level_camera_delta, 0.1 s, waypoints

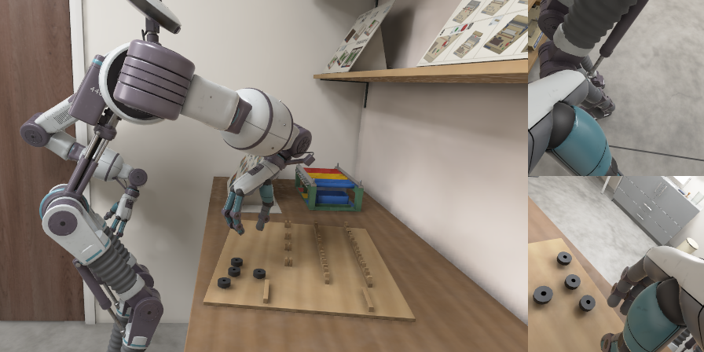R -16 360 974, 0 100 0, -91 0 -42, 37, tips 21 29 153, 34 87 154, 9 87 154. L -646 661 1653, -62 78 8, -40 -39 83, 119, tips 21 14 152, 30 -130 154, 6 -130 154. Base. Camera 1280, 1 23 97, 100 -6 0

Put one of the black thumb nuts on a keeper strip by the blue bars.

R491509473499507501501t500499500i500498500m500500500 L500500501500500500500i500500500m500500500 B500500500
